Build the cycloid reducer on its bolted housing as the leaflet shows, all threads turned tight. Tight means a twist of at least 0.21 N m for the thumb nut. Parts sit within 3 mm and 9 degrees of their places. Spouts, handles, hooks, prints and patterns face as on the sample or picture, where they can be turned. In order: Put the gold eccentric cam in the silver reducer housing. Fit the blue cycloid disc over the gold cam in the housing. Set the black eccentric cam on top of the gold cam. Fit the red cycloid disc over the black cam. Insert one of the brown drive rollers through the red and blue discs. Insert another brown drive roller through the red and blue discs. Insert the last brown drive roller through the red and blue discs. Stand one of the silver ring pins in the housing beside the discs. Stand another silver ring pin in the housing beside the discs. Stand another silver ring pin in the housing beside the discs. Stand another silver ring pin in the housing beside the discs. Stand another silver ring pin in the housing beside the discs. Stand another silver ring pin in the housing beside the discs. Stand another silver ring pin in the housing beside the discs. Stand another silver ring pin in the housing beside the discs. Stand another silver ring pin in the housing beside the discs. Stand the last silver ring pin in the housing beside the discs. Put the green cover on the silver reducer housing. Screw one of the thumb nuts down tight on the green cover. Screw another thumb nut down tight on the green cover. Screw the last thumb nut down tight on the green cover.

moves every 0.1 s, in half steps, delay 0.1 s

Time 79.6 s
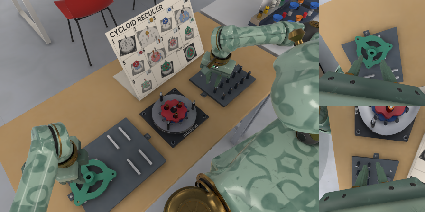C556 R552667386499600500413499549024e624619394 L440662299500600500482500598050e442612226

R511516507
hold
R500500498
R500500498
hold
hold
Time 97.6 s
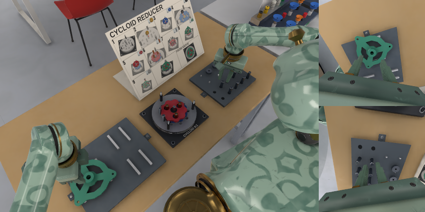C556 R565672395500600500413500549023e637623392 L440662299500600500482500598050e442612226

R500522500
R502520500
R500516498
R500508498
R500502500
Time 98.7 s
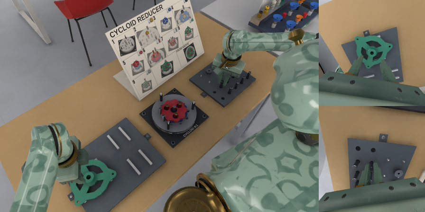C556 R565678395500600500413500549011e637627392 L440662299500600500482500598050e442612226

R500482500500500500497
R496466496500500500497
R476450480500500500497
R453442462500500500497
R436446446500500500497
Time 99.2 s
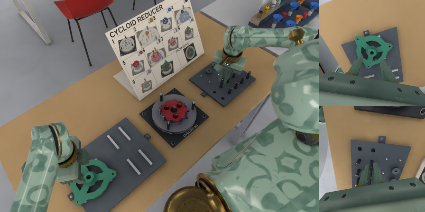C556 R563671393500600500413500549011e635622393 L440662299500600500482500598050e442612226

R427454439500500500497
R423458437500500500497
R423462437500500500497
R423468435498500502497
R422474433498500502497e411482486
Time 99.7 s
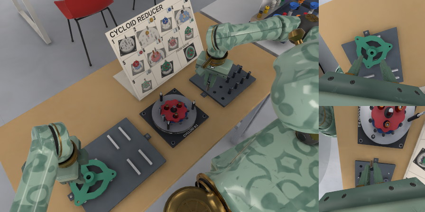C556 R543659377501600501413500549011e613611394 L440662299500600500482500598050e442612226

R420482433500500502497
R418490433500500502497
R418494433500500502497
R420500433500498502497
R431520442500498502497
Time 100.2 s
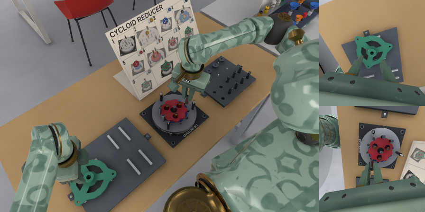C556 R521654358500600500413500549011e587606387 L440662299500600500482500598050e442612226

R446540455500500502497
R470546475500500502497
R493538493500500502497
R502522500500500502497
R502506500500500500497
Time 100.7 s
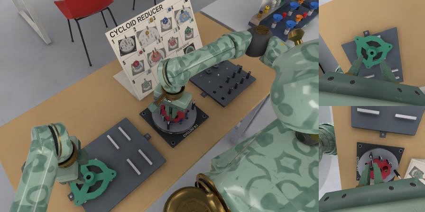C556 R509663348500600500412500548011e574611380 L440662299500600500482500598050e442612226

R500500500500500500497
R500498500500500500497
R502500500500500500497
R502500500500500500497
R500498500500500500497
R500498500500500500497
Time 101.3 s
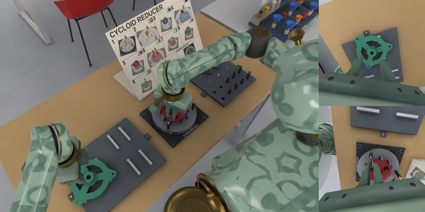C556 R509664348500600500412500548011e574612380 L440662299500600500482500598050e442612226

R502498500500500500497
R502500500500500500497
R500500500500500502497
R500498498500500500497
R502500498500500500497
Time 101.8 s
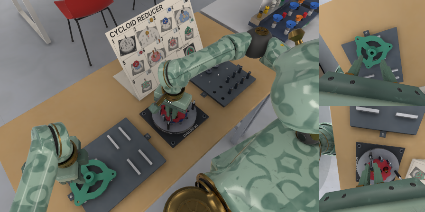C556 R509664348500600500412500548011e574612380 L440662299500600500482500598050e442612226

R502508500502500502497e504514502
R502512500502500502497
R502510500500500502497
R502512500500500500497
R500518498500500500497
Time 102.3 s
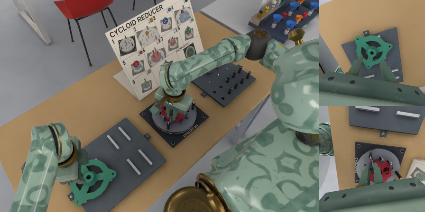C556 R509667348499600500412499548011e575615381 L440662299500600500482500598050e442612226

R500524498
R500526500
R502522500
R502516500500500500497
R502510498
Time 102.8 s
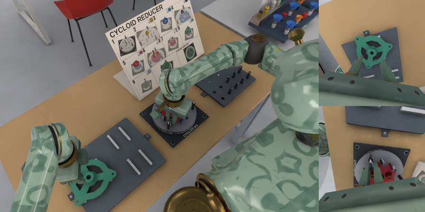C556 R509673348499600500412499548011e575619380 L440662299500600500482500598050e442612226

R500504500
hold
hold
R500500500500500500507
hold
R500496498
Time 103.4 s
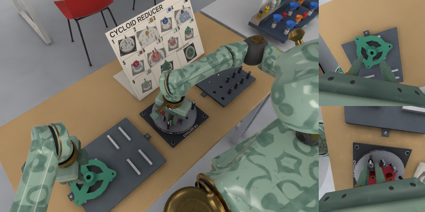C556 R509674348499600500412499548018e575620380 L440662299500600500482500598050e442612226

R502484498
R504468500500500500505
R515450509
R534444521500498500500
R559464535
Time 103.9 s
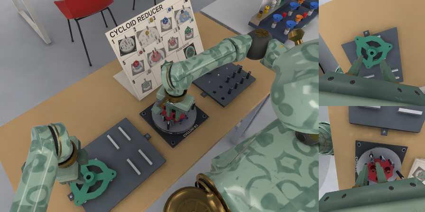C556 R512666349499600500412499548023e576615381 L440662298500600500482500598050e442612226

R580488545500498500500e577498539
R590498552500496498500e593508540
R590500552e594508532
R590502552500498498500
R590502552500496498500
